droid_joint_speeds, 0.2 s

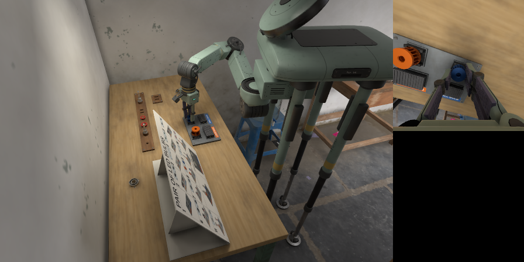R joints 83 108 -66 136 -61 92 22, 518 -45 931, 1 0 -100, 58 -81 0, 29. Torso joints 601. Base. Camera 456 909 1657, 3 -76 -65, -100 -1 -3

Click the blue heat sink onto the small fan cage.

[0.00, 0.00, 0.00, 0.00, 0.00, 0.00, 0.00, 0.84, -0.001, 0.000, 0.000, 0.00]
